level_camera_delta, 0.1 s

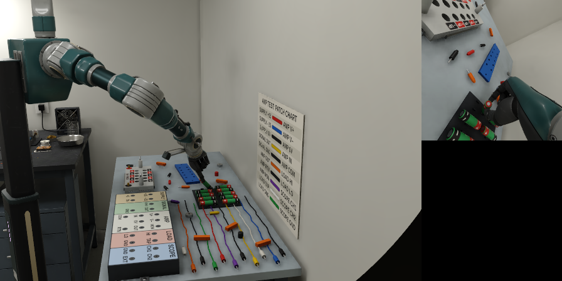R -40 567 1564, 36 93 6, -18 0 98, 6, tips 15 31 125, 15 61 126, 6 44 72, -10 40 64, -21 40 58. Base. Camera 627, 0 26 97, 100 1 0

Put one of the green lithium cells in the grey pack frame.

R500498500500500500494t501506498i501494498m500500498r500501498l500500498
